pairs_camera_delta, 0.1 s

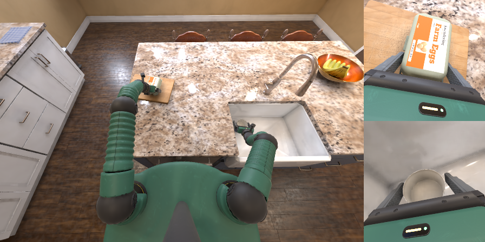R 515 19 1126, 14 -45 88, 99 14 -8, 110. L -229 -242 1016, 9 -14 99, 99 14 -7, 110. Base. Camera 1749, 0 -46 -89

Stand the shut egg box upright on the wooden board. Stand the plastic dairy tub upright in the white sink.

R: position x=-1 y=-1 z=-10 rotation rx=-0.1 ry=+0.0 rz=+0.0 | L: position x=-1 y=+1 z=-12 rotation rx=+0.1 ry=+0.0 rz=+0.0
